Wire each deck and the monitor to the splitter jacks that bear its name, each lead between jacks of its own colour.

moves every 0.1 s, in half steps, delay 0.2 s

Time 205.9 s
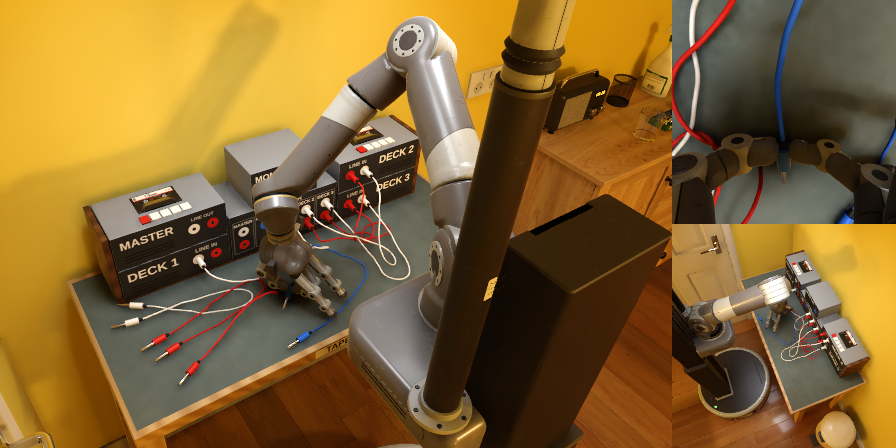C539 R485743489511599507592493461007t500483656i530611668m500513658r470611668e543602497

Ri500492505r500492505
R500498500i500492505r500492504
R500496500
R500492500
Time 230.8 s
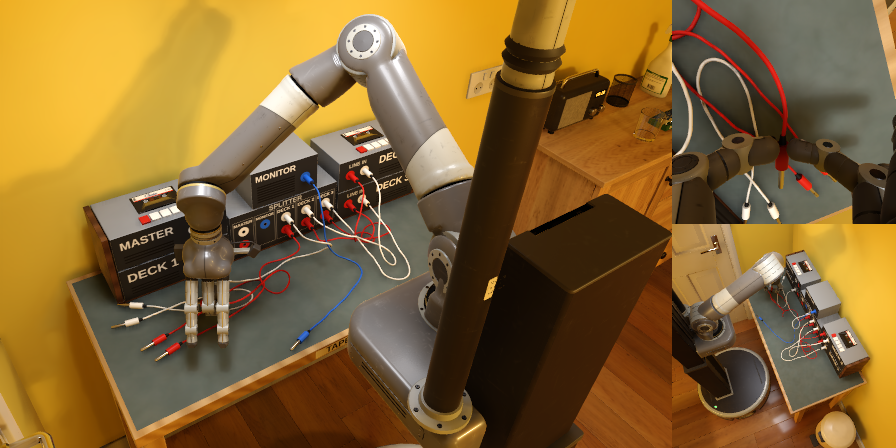C539 R446729467499600494492494401006t500483658i530610668m500513660r470609668e521597487

R513490559501562498500
R513494557502564501500t500512493i500495504m500481489r500497502
R513496559502564501500
R512502561500562500500t500513492i500497502m500480487r500499500
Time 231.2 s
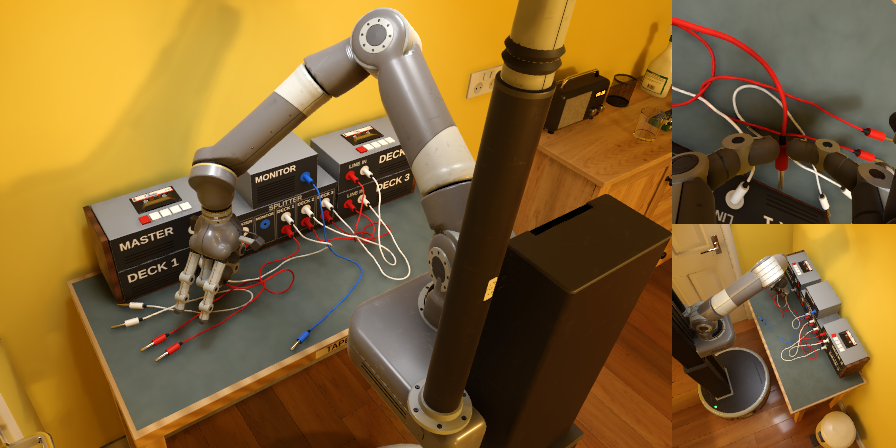C539 R448726481497600496445494416006t500483658i530608669m500512661r470608670e527594487

R507514552500552500500i500497502r500499500
R499528540501534498500t500514492m500479486r500498501
R493532527501518498500t500514491i500498501m500478485r500497502
R491526516502506501500e490524513
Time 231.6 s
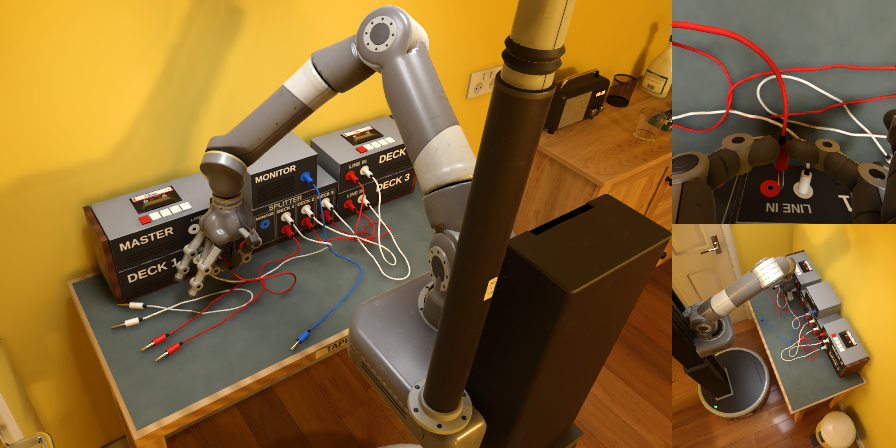C539 R450729492496600497418495444006t500483658i530605671m500512661r470605671e527596488

R496516509t500515490i500498501m500477484r500497502e498516510
R498506504i500498501m500476483r500497501e498506504
Re498500499
Rt500516489i500497501m500475482r500498501
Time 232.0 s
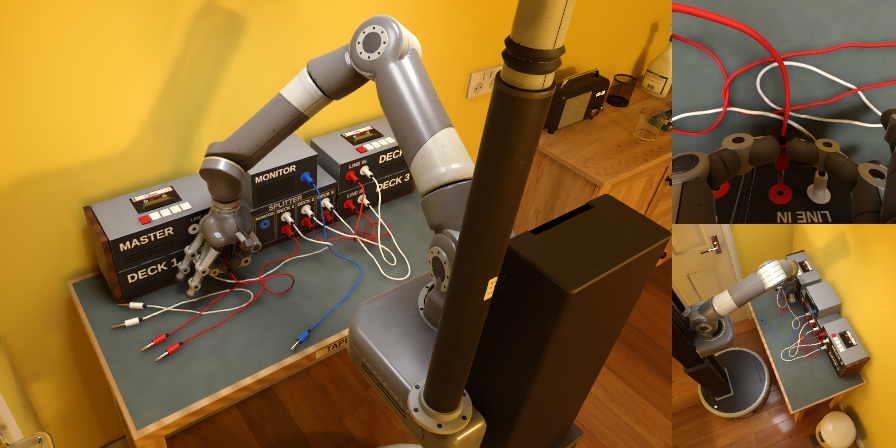C539 R448733495496600498416495446006t500484658i530603673m500513661r470602673e526599490

hold
R499498502498500499500t500517489i500497501m500473481r500498501
R498496506
R494496508496500498500t500518488i500498501m500472480r500497501
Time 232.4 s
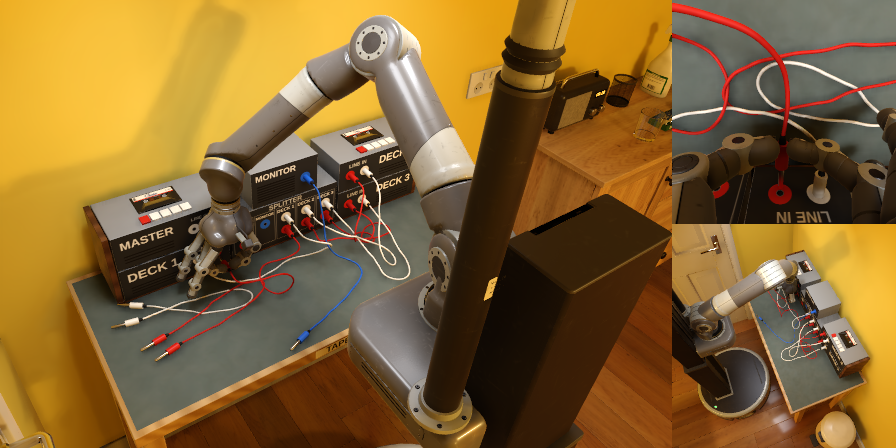C539 R448733495496600497416495446006t500484658i530599674m500512661r470600674e526599490

R494498508
R494500508502500501500t500519487i500497502m500471479r500498501
R494500508507502503500
R495500507508502506500r500498501
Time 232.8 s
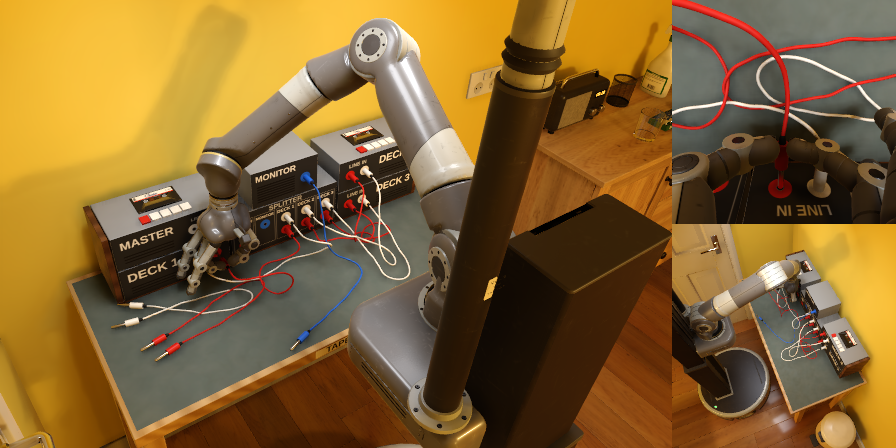C539 R447733497496600496416495446006t500483659i530597675m500512661r470597675e525601491

R495500507508500506500
R496500509507500505500
R497498507505500504500
R495498507
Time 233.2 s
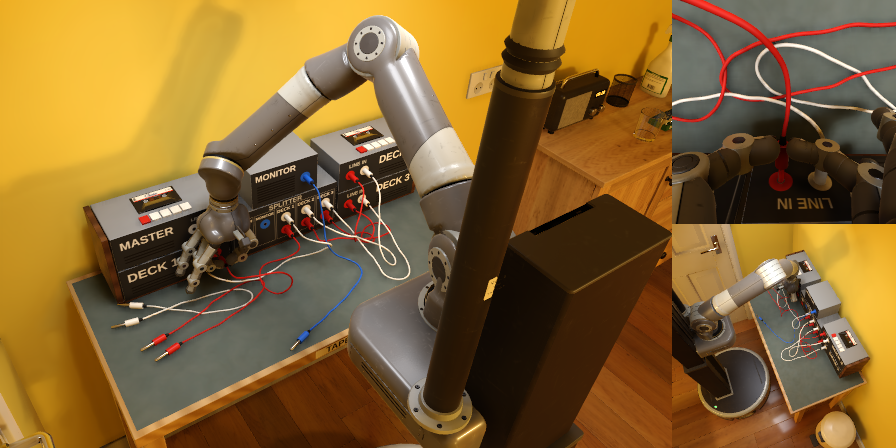C539 R446733498493600502416495446005t500484659i530596676m500512661r470595676e525599490

R494498508
R494498508500498500500
hold
R498496506
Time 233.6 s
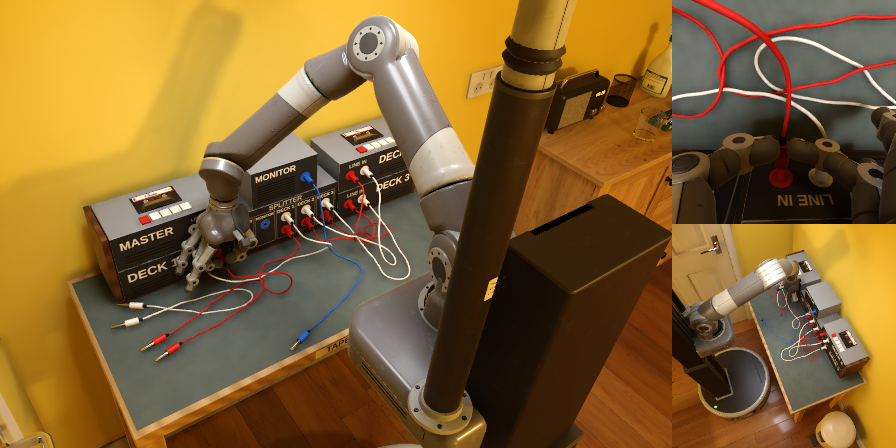C539 R445733499492600502416495446005t500484659i530596676m500512661r470595676e524599490

R498496504502500501500
hold
R499498502
hold
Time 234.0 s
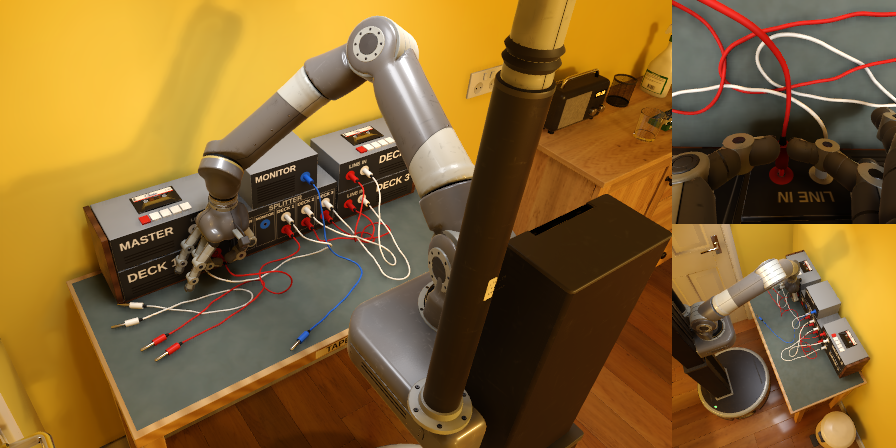C539 R445733500492600503416495446005t500484659i530596676m500513661r470595676e524599490

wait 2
R500498500502498501500t500510494m500484490
R500496500505496504500t500501500m500499500
R500498500507496505500t500498500m500501500
R502500501508494506500t500497500m500503500
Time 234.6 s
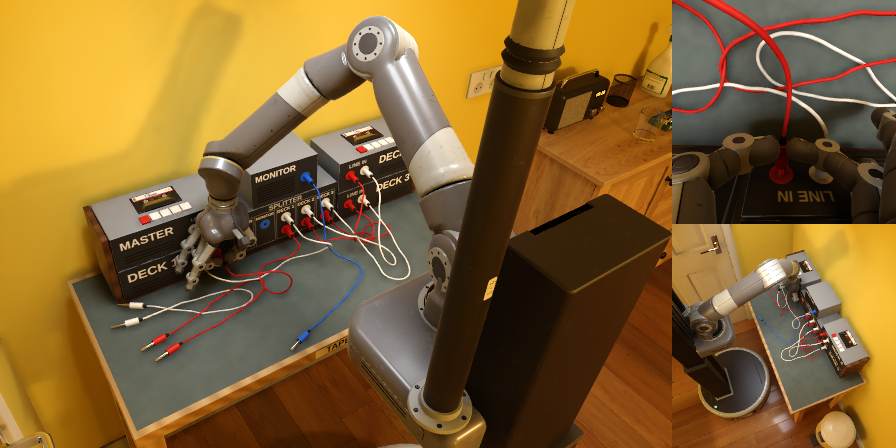C539 R445733500491600504417495444006t500484659i530596676m500512661r470595676e525599489

R500504500510492506500t500496500m500505500
R501502498510492506500t500494500i500508496m500508500r500508496
R505500493507494505500t500496499i500517491m500505499r500518490
R507500488t500498499i500520488r500520488
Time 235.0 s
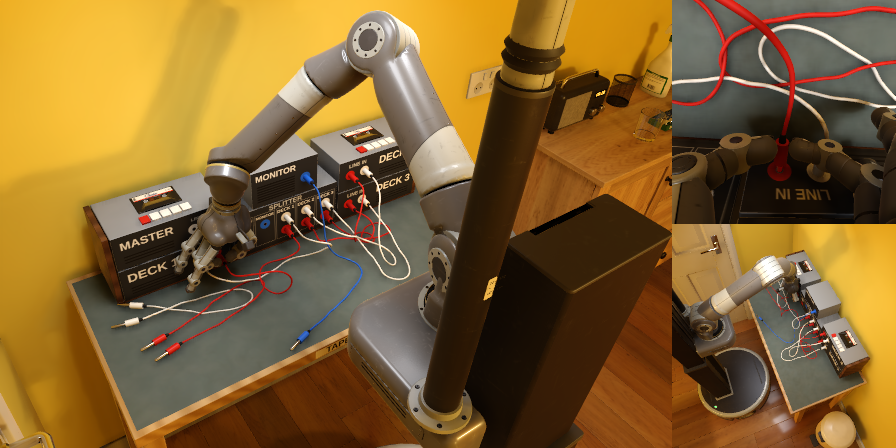C539 R445733500486598511420495440014t500480659i530597676m500517661r470596675e524595487

R510500487i500519487r500519488
R510500487r500513490
R506500492i500509492r500509493
hold
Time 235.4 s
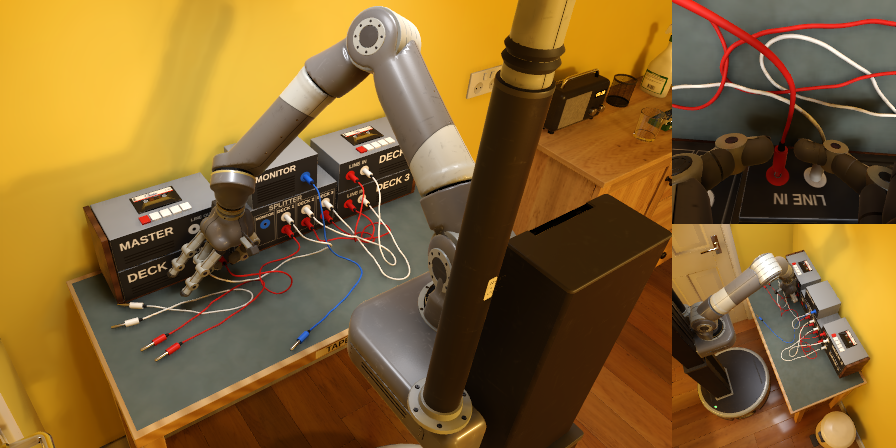C539 R446733498485598511421495439018t500478658i530619662m500520660r470619662e524593485

Ri500504497r500503497
Rr500501499
Rt500504500m500495500
R499500502t500505500
Rt500505500m500495500
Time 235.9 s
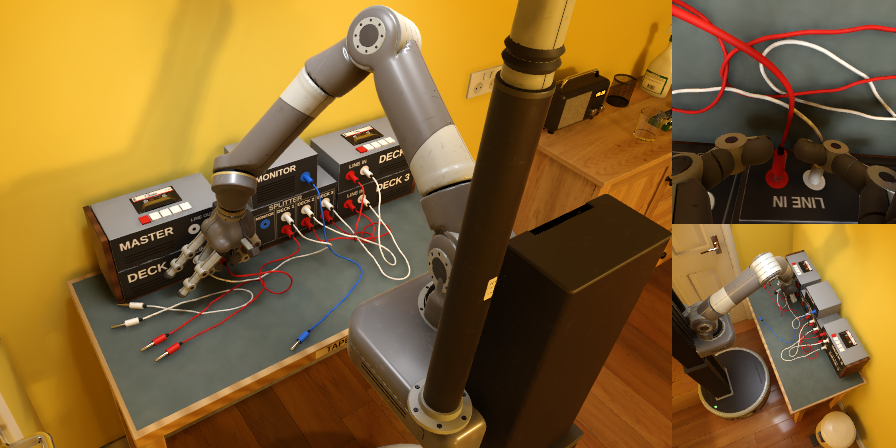C539 R447733497485598511421495439019t500478658i530625657m500520660r470624657e524593485

R499500502t500504500m500494500
R498500504t500503500m500495500
Rt500503500m500495500
R497500501t500504500m500494500
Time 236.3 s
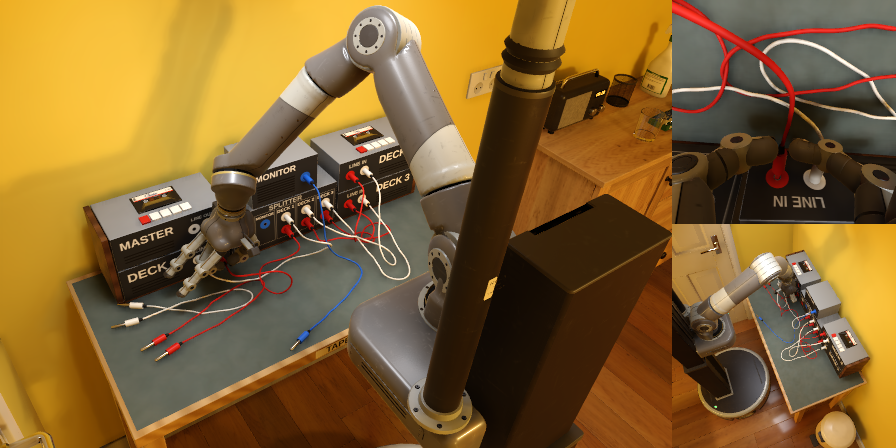C539 R446733498485598511421495439007t500483658i530625657m500513661r470625657e524593485

R497500501t500504500
R498500504t500505500
R496498509t500501499m500497498
R492498514t500502497i500496503m500493495r500495504
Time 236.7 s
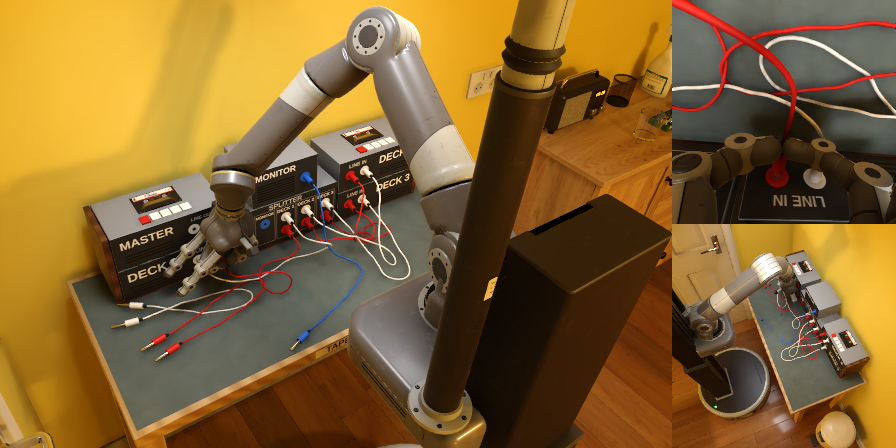C539 R446734498485598511421495439000t500486659i530625657m500509661r470625657e524594485

R488498519t500504496i500493506m500490493r500493506
R485498522i500493506r500493506
R483496525t500506497i500492506m500490494r500492506
R484496524i500492506r500492506
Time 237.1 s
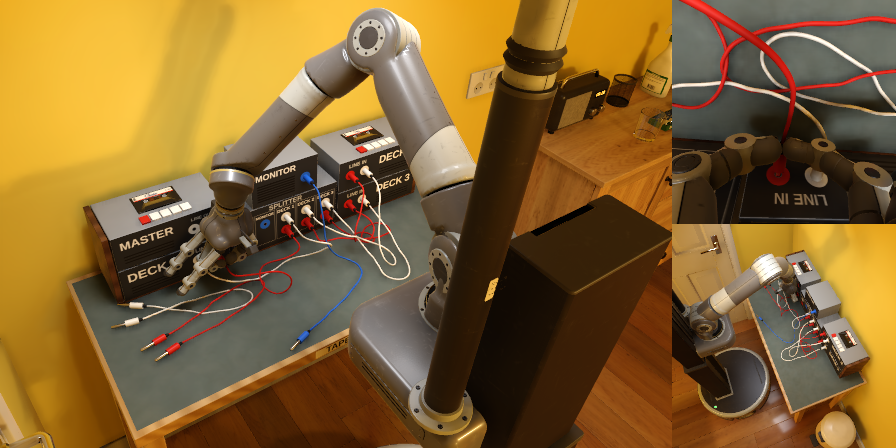C539 R445733499485598511421495439000t500485658i530620661m500509661r470620661e524595486

R488496519i500492506r500492506
Ri500492505r500492505
R489496515i500492505r500492505
R493498512i500492505r500492505
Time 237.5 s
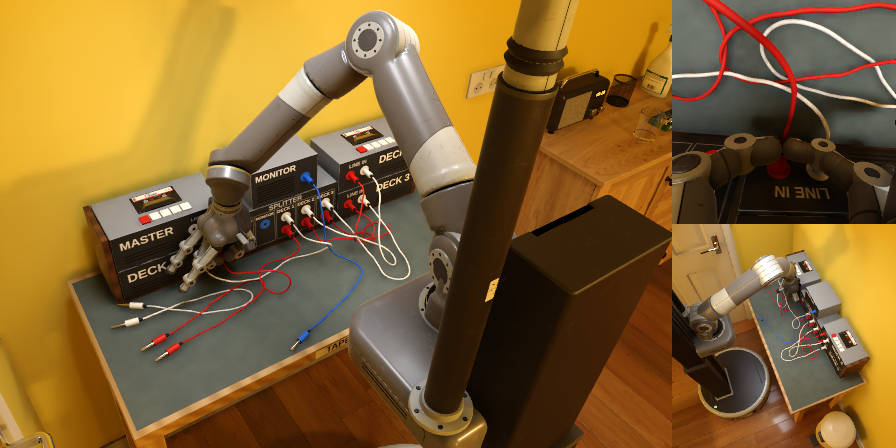C539 R444733501486598511421495439000t500485658i530611668m500509661r470611668e524596487

R495498507i500492505r500492505
R498498504
R498498504
R498498504500500500500
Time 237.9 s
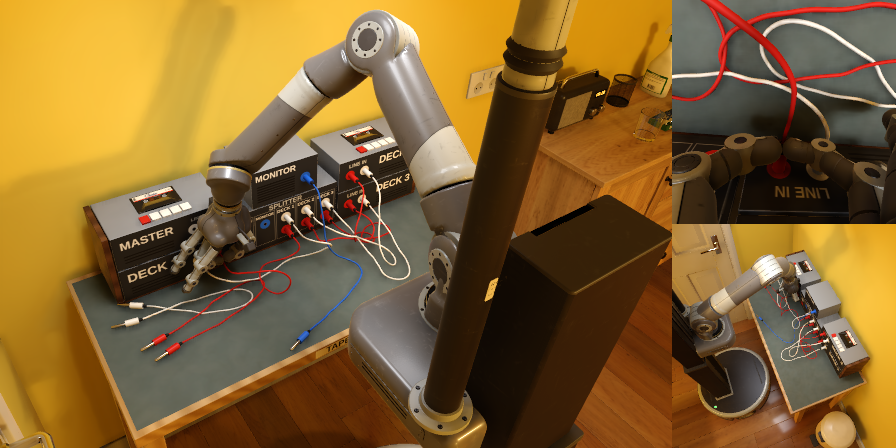C539 R444733501485598511421495439000t500485658i530602673m500509661r470602674e524595486

hold
hold
R499498502t500503498m500495497
R500498500t500501500m500499500
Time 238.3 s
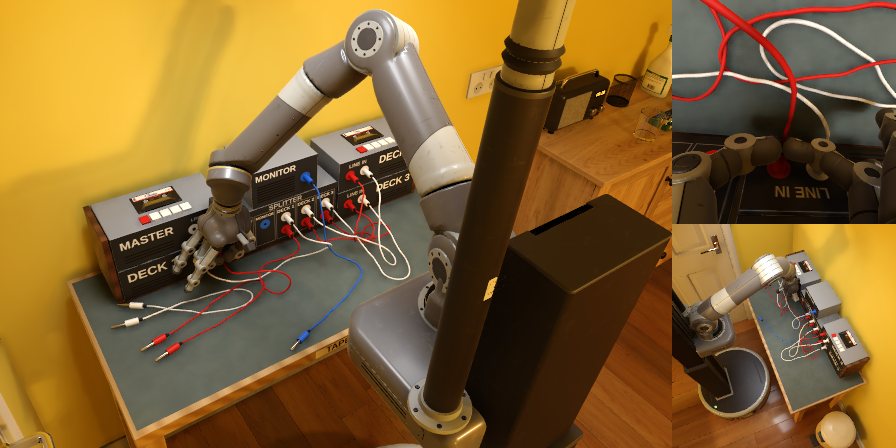C539 R444733501485598511421495439000t500485658i530599675m500509661r470599675e524595487

R503498499t500498500m500502500
R503496497t500497500m500503500
R505488493t500495500m500505500
R506478490500498500500t500491500i500509494m500511500r500509494
R503468482498490499500t500494499i500514491m500510499r500515491
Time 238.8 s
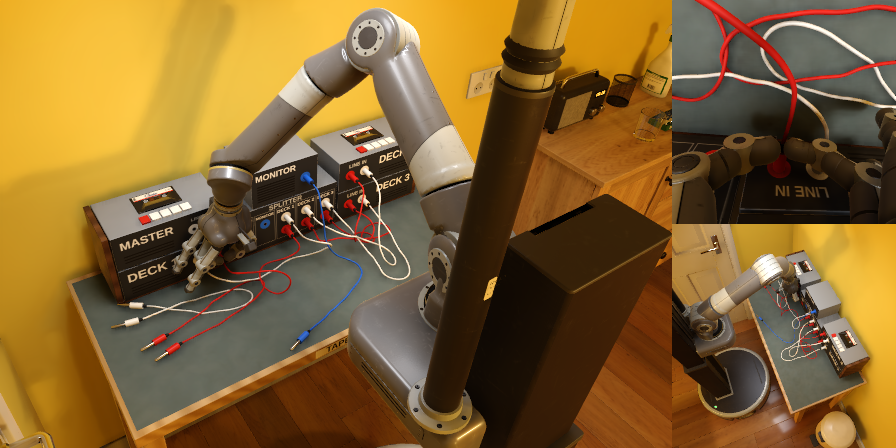C539 R445732500485598511421495439005t500483658i530599675m500511661r470599675e524594486

R497468471496478498500t500496500i500515490m500507499r500520487
R485480462496462498500t500499500i500516489r500515489e515506511
R472492452494448498500i500513490e505524519
R464498444493438495500r500505496e493534523
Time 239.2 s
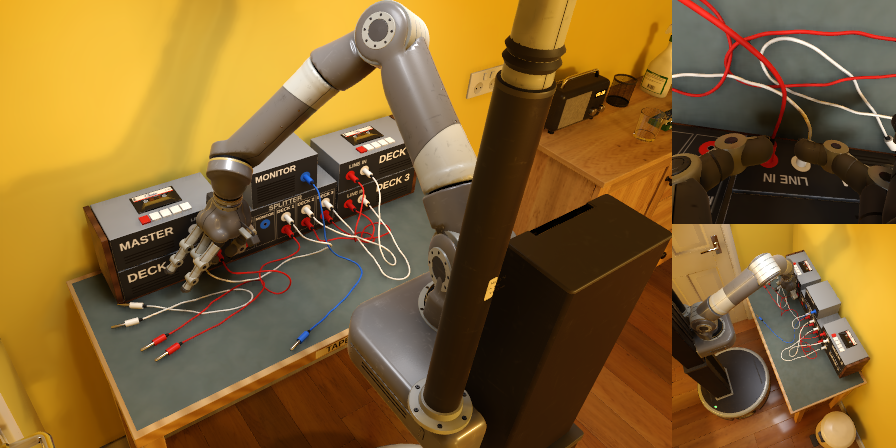C539 R444726494484598507433494426020t500477658i530615665m500520660r470618663e528592486

R460500438493432495500r500507494e482540523
R459502436494428493500i500504496
R460504438496428494500
R460508438496430494500
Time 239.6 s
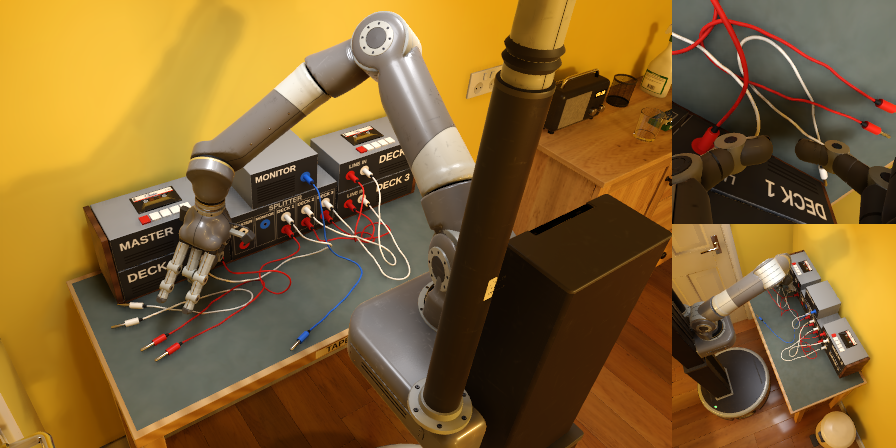C539 R436726480488599495477492403020t500477658i530621660m500521660r470622659e524600490

R459510436497430492500
R459512436499428491500r500501499
R459512436500430494500
R463512444500438494500e439536475
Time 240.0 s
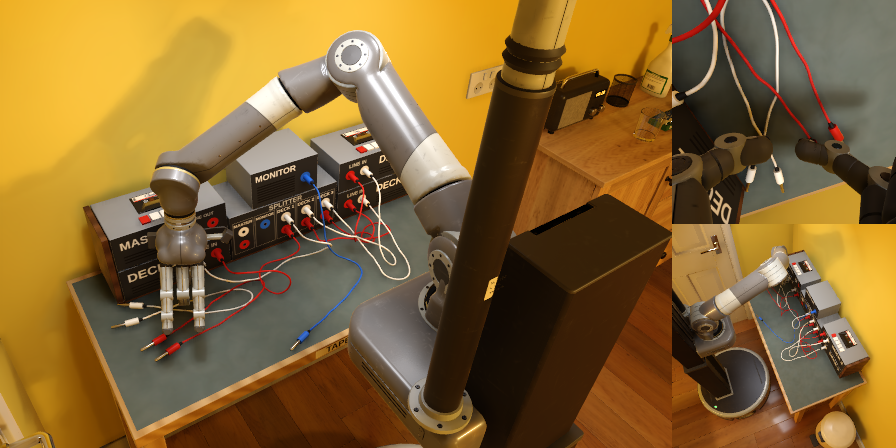C539 R427728466499599489531490406020t500477658i530621660m500521660r470624658e511608488

R470510453500448494500
R476508464502460496500
R485504474501472498500r500502498
R495502487501486498500
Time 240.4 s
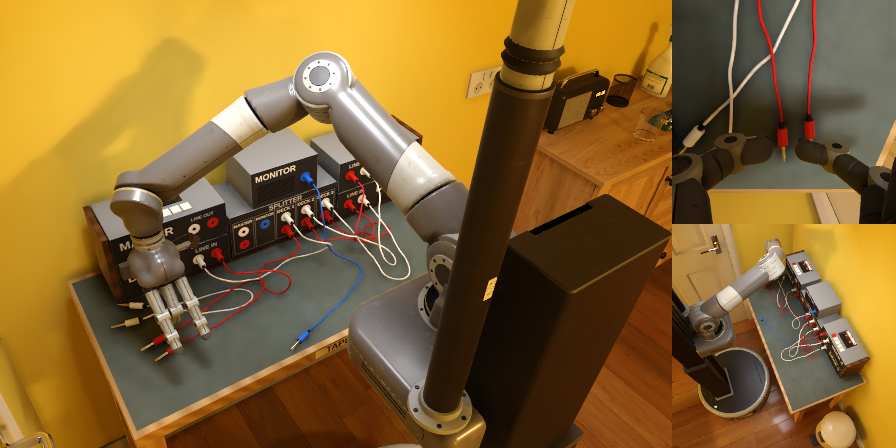C539 R420730456508599491566488426020t500477658i530621660m500521660r470623658e499614482

R499500497
R500500500
hold
R500502500
R500516500499502502500
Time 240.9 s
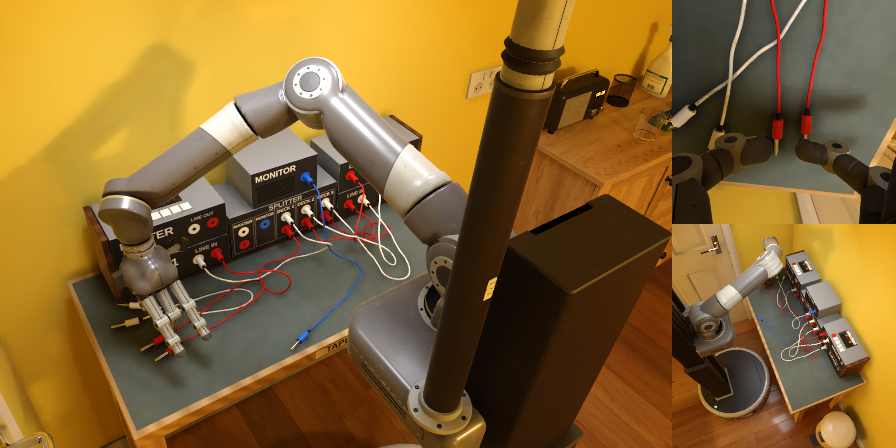C539 R419731454509599491571488430020t500477658i530621660m500521660r470623659e497615480

R501532498
R501544498500504500500
R497548497
R498544499500502500500
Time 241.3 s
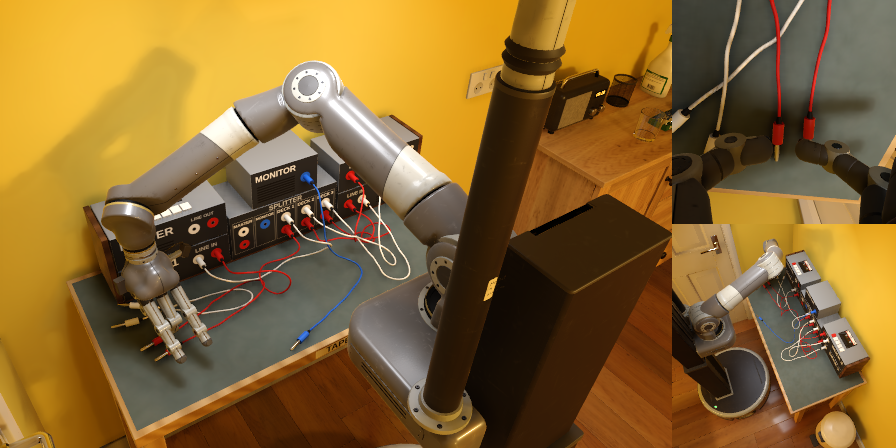C539 R419737454508599491569488429020t500477658i530621660m500521660r470623659e496618481

R499536502
R500524500
R501516498
hold
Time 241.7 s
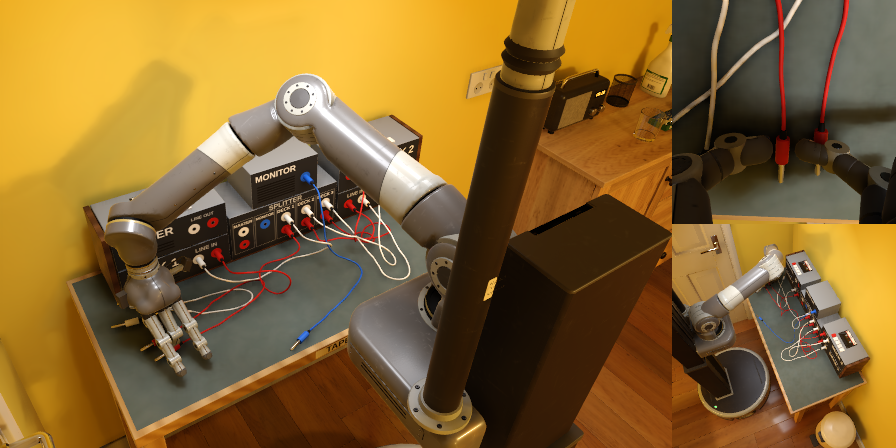C539 R419745453509599491569487428020t500477658i530621660m500521660r470623659e493623481

hold
hold
Rm500501501
Rt500504500i500503497m500497501r500502498
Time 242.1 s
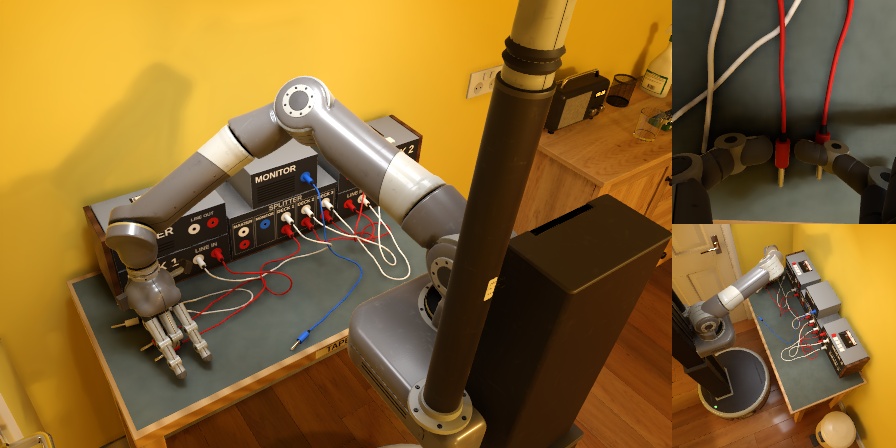C539 R419746453509599491569487428019t500477658i530621660m500520659r470623659e493624481

Rt500505500m500496501
Rt500505500m500496501
Rt500504500m500496501
Rt500504500m500496501
Rm500496501
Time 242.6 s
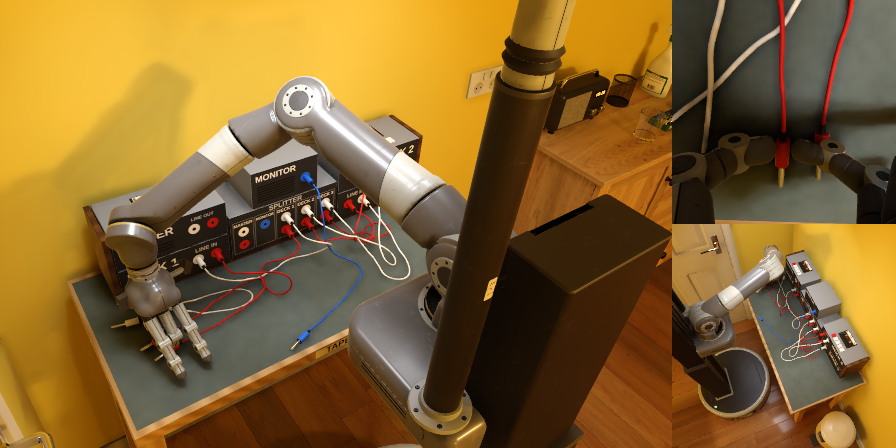C539 R419746453509599491569487428011t500482658i530620661m500516660r470622659e493624481

Rt500501498m500496498r500502498
Rt500501498i500502498m500496497r500501499
Rt500503498i500501499m500494497r500499500
R502500501m500495498
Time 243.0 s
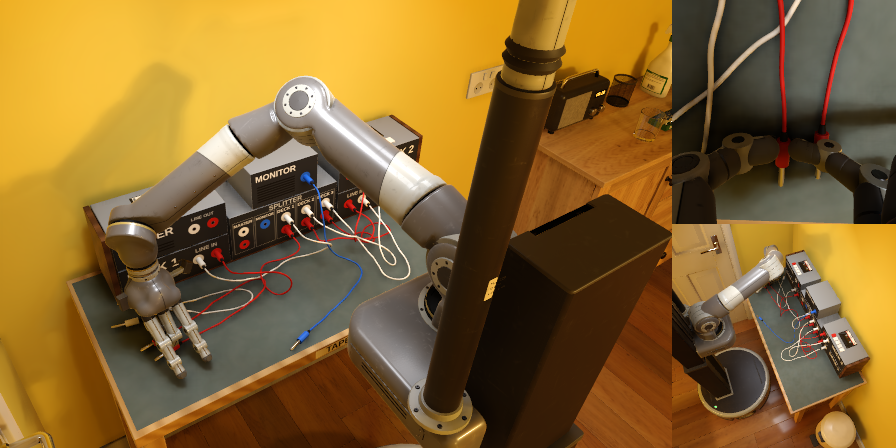C539 R419746453509599491569487428007t500483658i530620661m500514660r470621660e493624481

R502494501502502501500m500496499r500501499
R500484500e508494506
R502472501499502502500e512486507
R510462508500508500500e519476508
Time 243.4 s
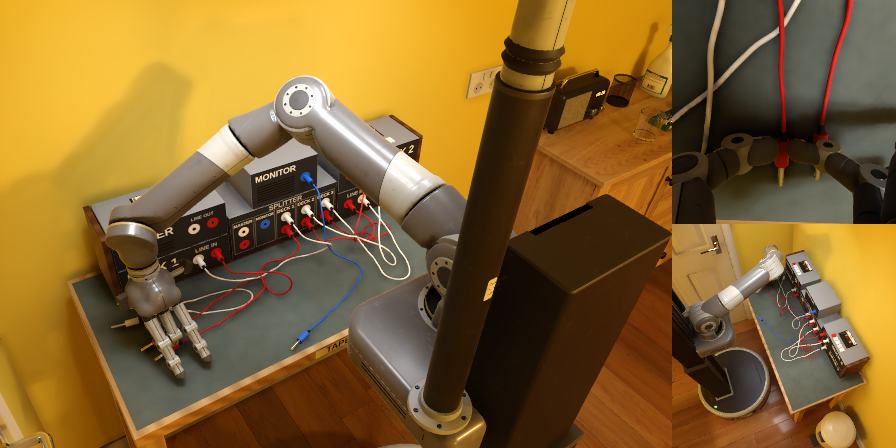C539 R419745453508599491568488428006t500483658i530618662m500513660r470617664e494623481

R518456520500518500500i500502498m500495498r500503497e528468511
R528460531496530498500
R539466542496542498500
R549468550497550497500
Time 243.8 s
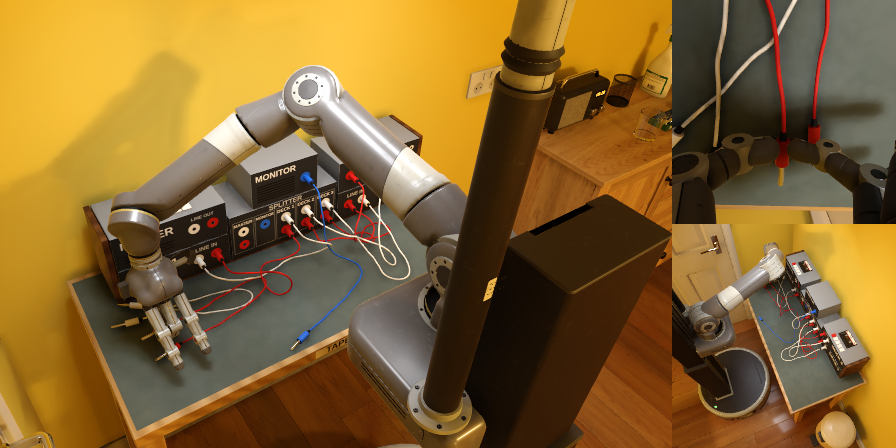C539 R421736456507599490560488421006t500483658i530617663m500513660r470617664e501616484

R553468554495554496500t500504498i500503497m500494497r500504497
R555470555494556498500t500505498m500493496
R556472558494556500500
R556476558494556500500t500506497i500504497m500491495r500501499e578474526
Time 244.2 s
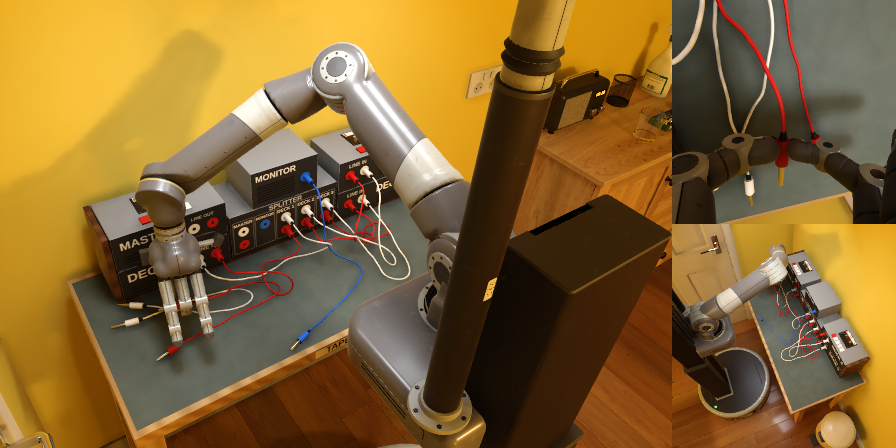C539 R432729467504599485525485404006t500483658i530615665m500513660r470616664e515608490

R556480558494558500500e578476521
R556482558496558500500i500504497m500489494e575472513
R557480556496558500500t500507496i500501499r500498501e573470506
R557480556496556500500m500488493r500497502e573472502
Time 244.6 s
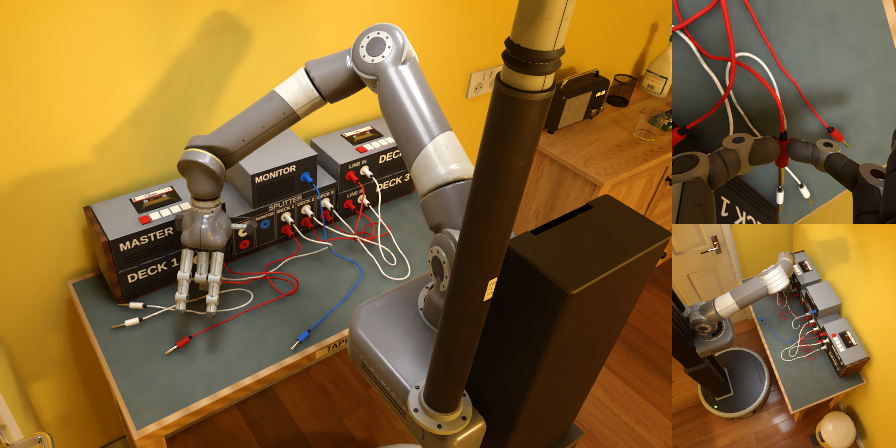C539 R445724480495598481481480404006t500484658i530617664m500513660r470618663e533602495

R557482556496556500500t500508496m500487493r500496503
R557482556495556502500i500498501m500486492r500494504
R555488555497556503500t500509495i500497502
R548522548497548501500i500496503m500485491
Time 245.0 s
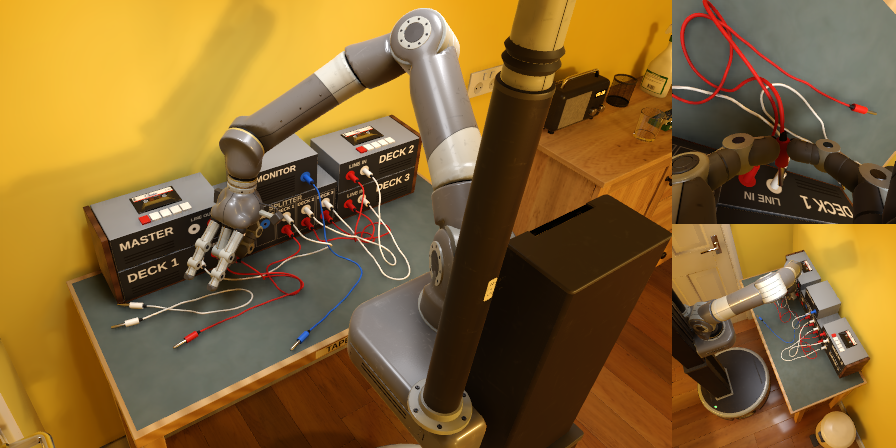C539 R457720492486597482442477422006t500484658i530617664m500513660r470615665e549595494

R534556538497536501500i500494504m500484491r500497502
R513566527499522502500t500510494m500484490r500497502
R498558516
R489540511502502501500t500511493i500496502m500482489r500497502
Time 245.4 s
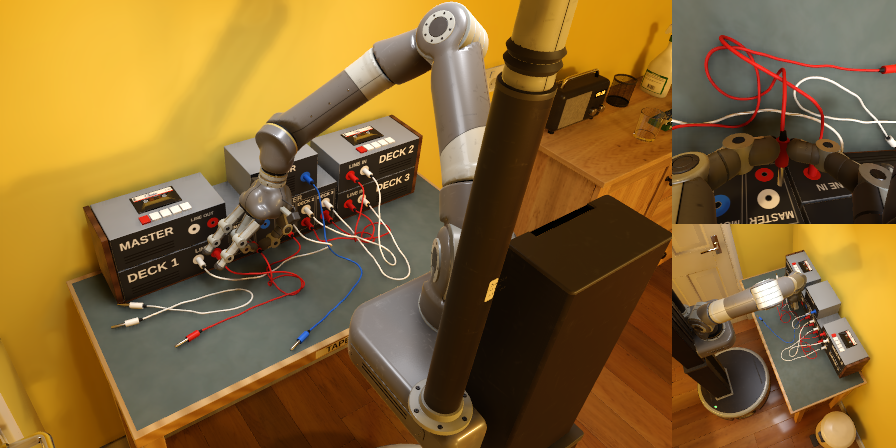C539 R466725502479597485421475444006t500484658i530613666m500513660r470610668e554595494

R489526511
R494514504t500512493i500496502m500481488r500497501
hold
R500498500t500513492i500498502m500480487r500498501
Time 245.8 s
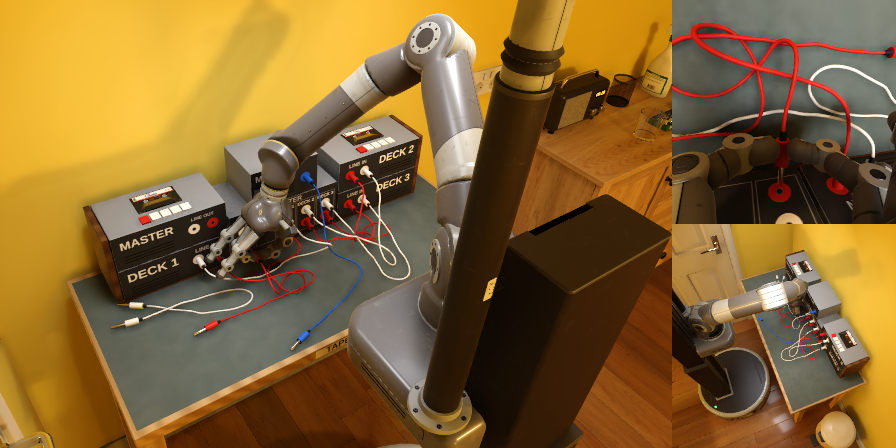C539 R464735505478597486419474448006t500484658i530607670m500513660r470607670e550602498

hold
Rt500514492i500497502m500478486r500498502
hold
R499500502t500514491m500477485r500497502
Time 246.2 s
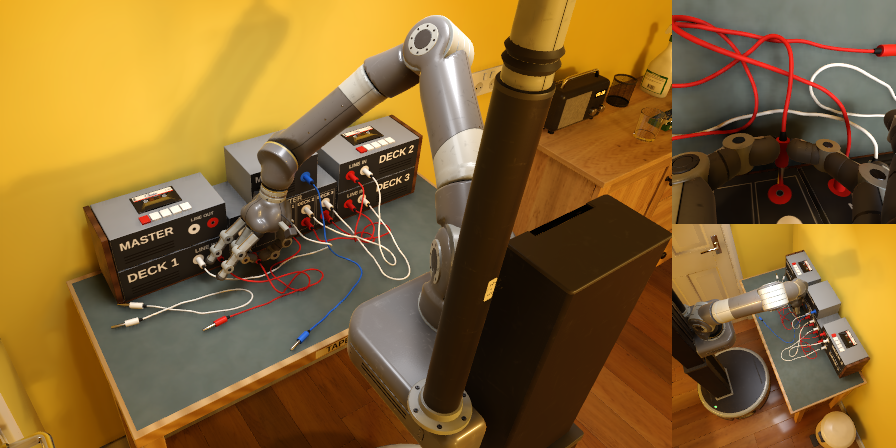C539 R464735505478597486419474447006t500484658i530605672m500513660r470604671e550601498

R498500506498500499500t500515491i500498501m500476484r500497501
R494500508
R494500510t500516490i500497501m500475483r500498501
R494500510
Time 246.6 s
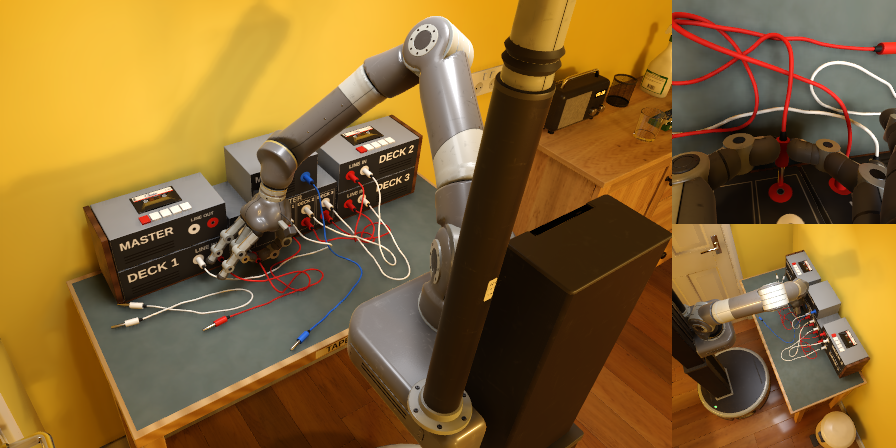C539 R463735506479597486419474448005t500484659i530602673m500513660r470601673e550602499

R494500508t500516489i500497501m500474481r500498501
R494502508504500502500
R494500508508502506500t500517488i500498501m500472480r500497501
R495500507512504507500
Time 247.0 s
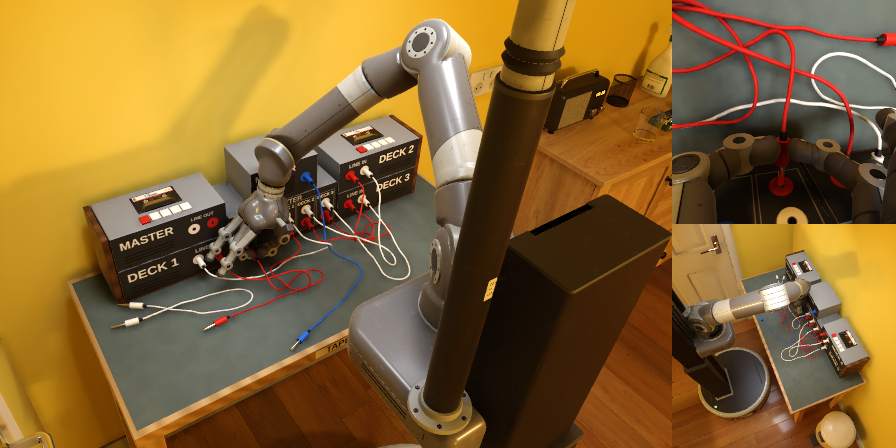C539 R462735508478597487419474447005t500484658i530598674m500513660r470599674e549603499

R497500507514506508500t500518488i500498501m500471479r500498501
R496498509512502507500
R496496509505498504500i500498501r500498501
R497498507501494503500
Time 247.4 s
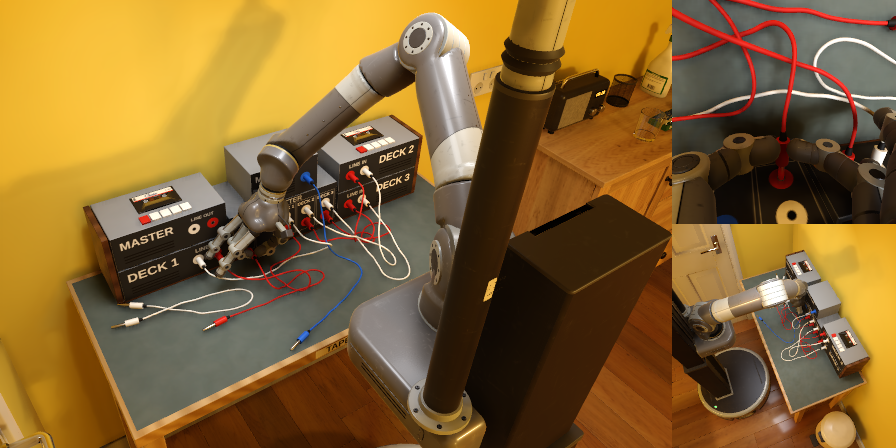C539 R461736510473596496419475447005t500484659i530597675m500513661r470597675e547599496

R496498509504492502500
R494498508504494502500
hold
hold
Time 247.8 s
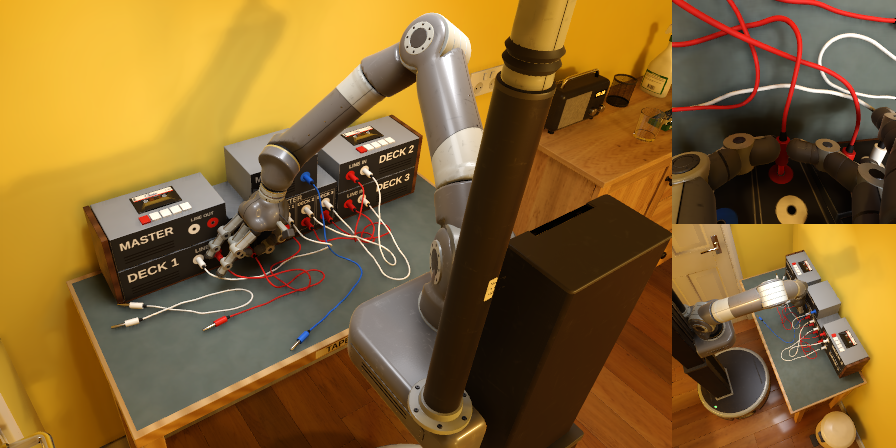C539 R460736511472596496422475443005t500484659i530596676m500512661r470595676e548600497

hold
hold
hold
R499498502502498501500t500517489m500474481
R499496502503498503500t500508496m500487493
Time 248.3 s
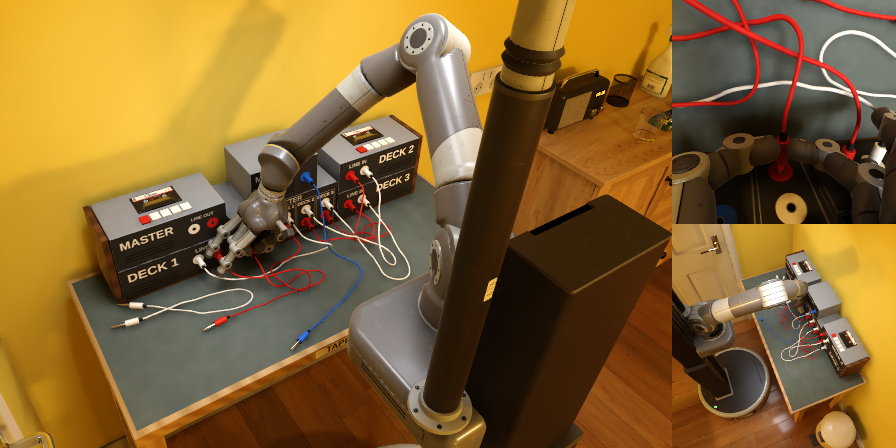C539 R460736511472596496422475443005t500484659i530596676m500512661r470595676e548600497

R499498502503498503500t500499500m500500501
R499498502505498504500t500498500m500502500
R499500502507498505500t500497500m500503500
R500502500507500505500t500495500m500504500
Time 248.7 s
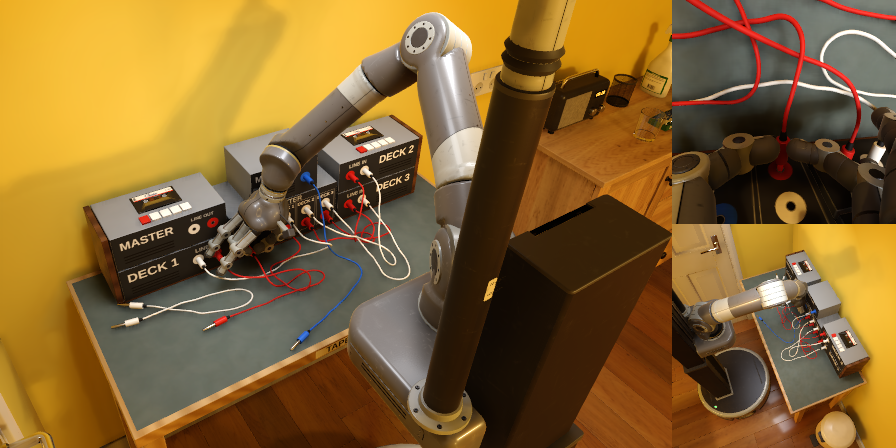C539 R460735511471596497423474442006t500484659i530596676m500512661r470595676e548600497

R505500493t500494499i500511494m500507499r500511494
R511500485t500496499i500517491m500505499r500517491e504492495
R513500479t500498499i500517490r500517490
R512500481i500516489r500516490
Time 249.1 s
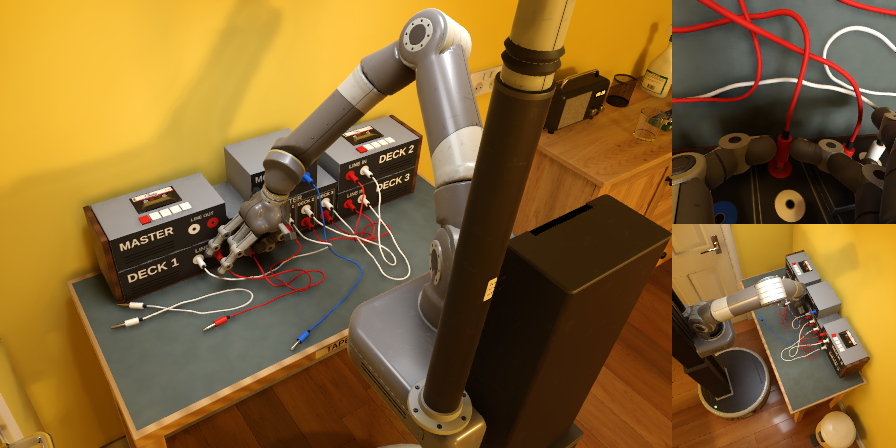C539 R460735511468595500424474441016t500479659i530600673m500518660r470600674e548597495

R507500488t500501500i500513490r500514490
Ri500511492r500511492
hold
hold
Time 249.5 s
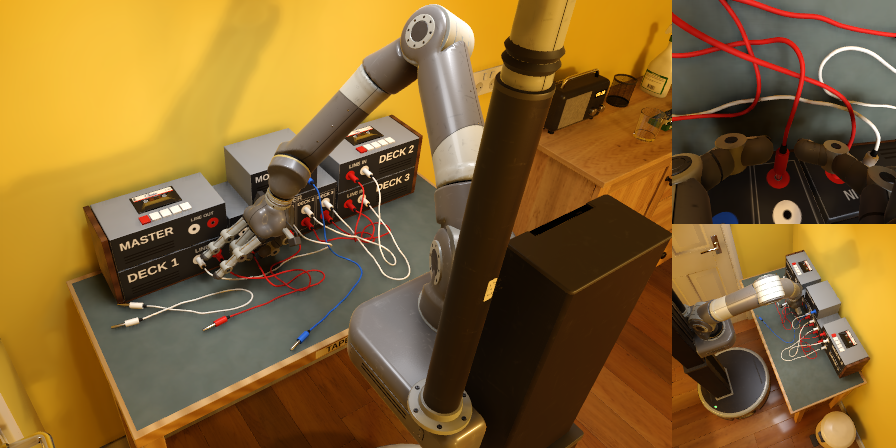C539 R462735508468595501424474441019t500478658i530620661m500520660r470621660e548595494

Rt500504500i500501499m500496500r500502498
Rt500505500m500495500
R499500502m500495500
Rt500504500m500495500
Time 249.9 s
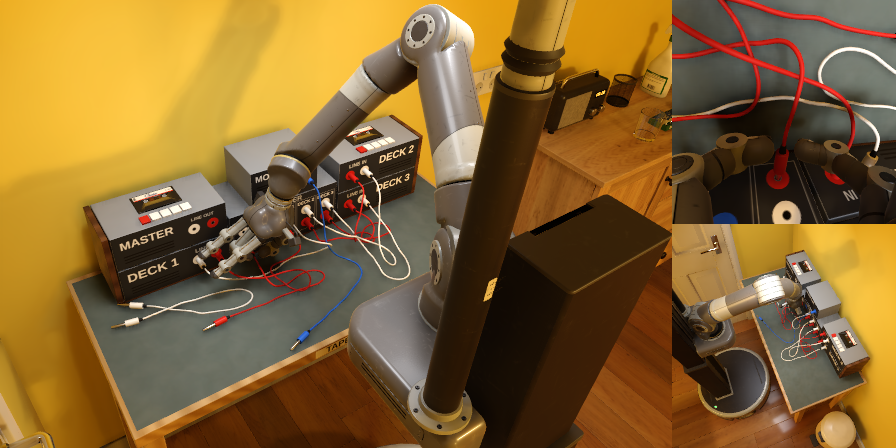C539 R462735508468595500424474441015t500480658i530624657m500518660r470624657e548595494

Rt500504500m500495500
Rm500495500
Rt500504500m500495500
Rt500504499m500495500
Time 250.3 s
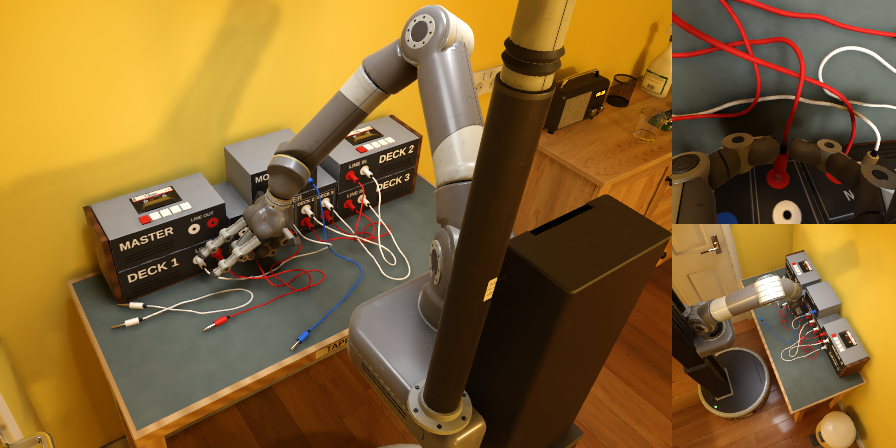C539 R462735508468595500424474441005t500484658i530625657m500512660r470625657e548595494

Rt500504499
Rt500500499m500499499
R499500502t500502498i500498502m500496497r500497502
Rt500504497i500493506m500492495r500493506
